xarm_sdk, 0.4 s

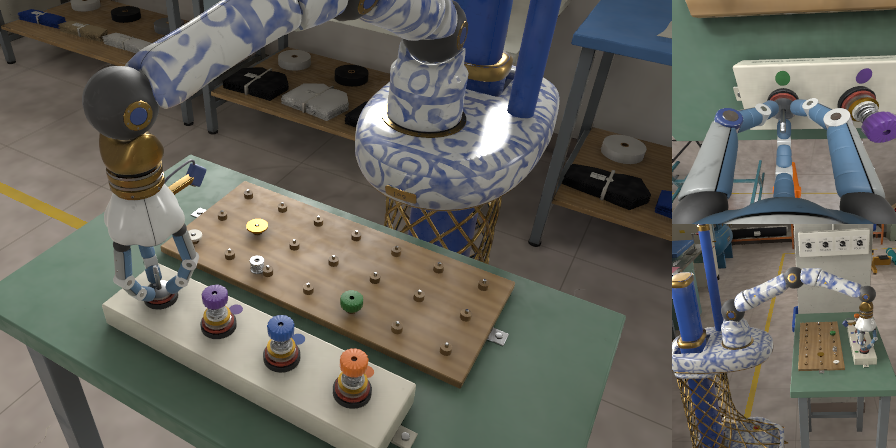R 669 -102 946, 0 -1 -100, 53 85 -1, 17, tips 0 -16 147, 15 9 147, -14 8 147. Base. Camera 1065 374 1498, -69 -38 -62, -50 87 2
arm.set_servo_cartesian([669.1, -101.9, 946.1, -179.5, 0.3, 147.7])
arm.set_gripper_position(103)
arm.move_thumb(0.0, -15.9, 146.8)
arm.move_index(15.2, 8.5, 147.4)
arm.move_middle(-14.2, 8.4, 147.5)
base.move(0.0, 0.0, 0.0)

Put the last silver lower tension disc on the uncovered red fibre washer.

arm.set_servo_cartesian([669.3, -101.9, 946.0, -179.5, 0.3, 147.7])
arm.set_gripper_position(203)
arm.move_thumb(0.0, -25.5, 147.0)
arm.move_index(22.4, 12.4, 146.7)
arm.move_middle(-22.5, 13.2, 146.6)
